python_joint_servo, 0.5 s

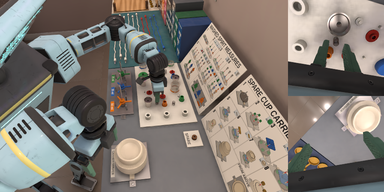R joints 141 14 -91 85 -69 96 -108, 497 -22 237, 0 0 -100, 0 100 0, 110. L joints -48 112 70 101 94 -82 62, 491 414 51, -1 0 -100, -50 87 0, 30. Torso joints 376. Base. Camera 737 -219 755, -31 63 -71, 91 41 -4
right.servo_j([2.461, 0.243, -1.582, 1.484, -1.210, 1.681, -1.882])
right.gripper.move(0.110)
left.servo_j([-0.831, 1.956, 1.221, 1.766, 1.633, -1.427, 1.080])
left.gripper.move(0.030)
torso.move(0.376)
base.move(0.000, 0.000, 0.000)

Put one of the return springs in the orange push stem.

left.servo_j([-0.851, 1.959, 1.205, 1.760, 1.618, -1.391, 1.078])
